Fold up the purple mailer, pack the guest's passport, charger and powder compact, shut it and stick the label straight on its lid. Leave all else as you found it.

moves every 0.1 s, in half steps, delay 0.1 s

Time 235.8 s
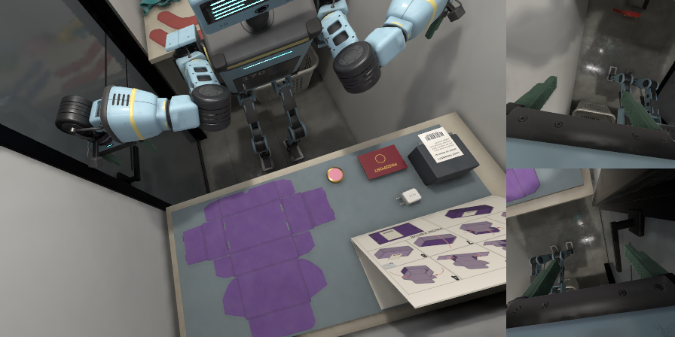C564 R384648331500600501403500474110e456618344 L605660415500600499403500474110e549627366

hold
R500496500 L500496500
R500486500e494504494 L500486500e511508500
R499472502e491502490 L500472500e518506498
R499460502498500499500e489488494 L500462500498500499500e516494503
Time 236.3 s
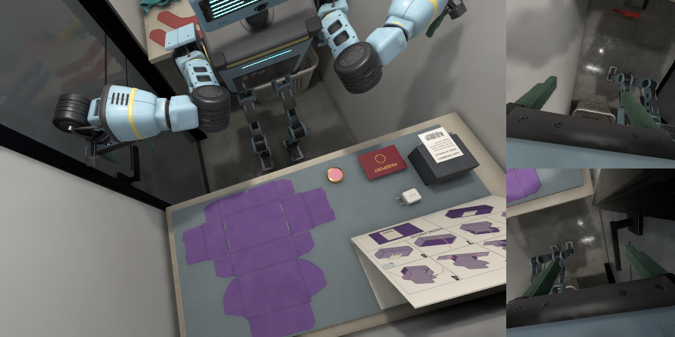C564 R384645331500600500403500475110e455618343 L604658415500600499403500474110e550627366

R500452500e488476498 L500454500e513480507
R499442502e487466502 L499442502e510470508
R499448502e490466503 L499448502e507468509
R500454500e494466506 L500456500498500499500e504472508
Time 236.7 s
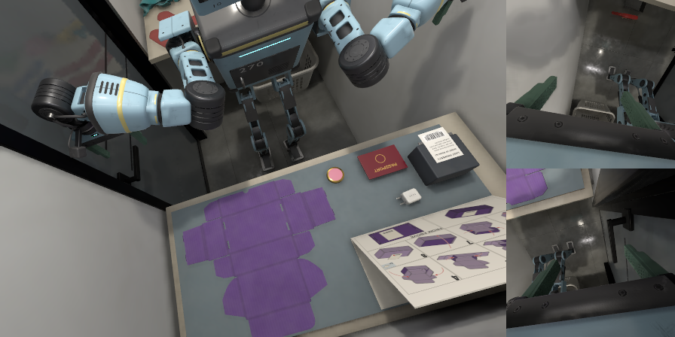C564 R383634332500600500403500475110e452613342 L604647416501600499403500474110e552623367

R500460500498500499500e495466507 L500462500e501472509
R499464502e497466509 L500464500e497468509
R499464502e497466509 L499464502e496468511
R500462500e496466511 L499462502e495468513
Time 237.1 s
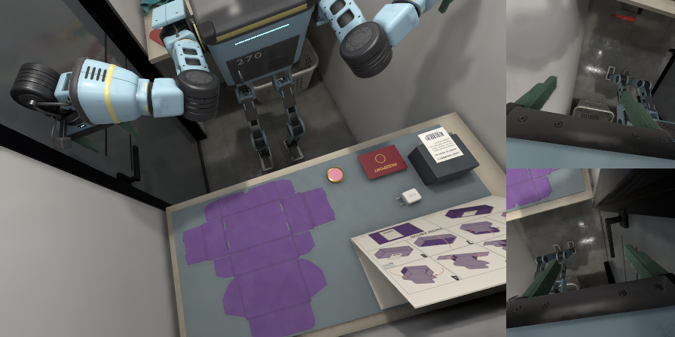C564 R383624332500600499403500474110e451604344 L604637416501600498403500474110e552615369

R500456500e495460515 L500456500e495464515
R499458502e497458516 L500458500e492464516
R499464502e498464518 L500464500e490468518
R500464500e497464520 L500464500e488468521
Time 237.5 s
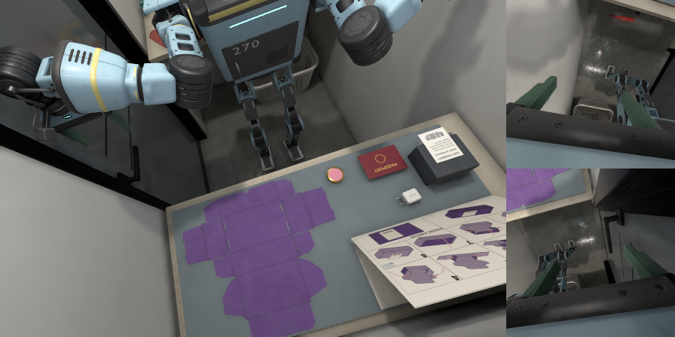C564 R383616332500600499403500475110e450597347 L604629416501600498403500474110e551609372

R500462500e496462524 L500462500e488466523
R501466498e495466526 L500466500e485472524
R501478496502500501500e494472528 L501476498e481478529
R501492496e495482526 L501488498502500501500e478484526
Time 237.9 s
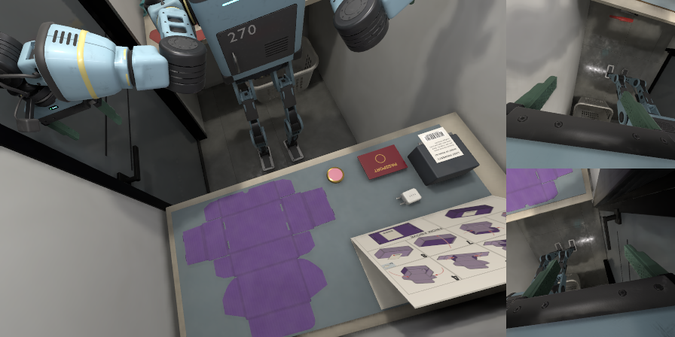C564 R383608332500600499403500475110e449588353 L604621416501600498403500474110e547601378

R501504496504500501500 L501502496504500501500
R501508496
hold
hold
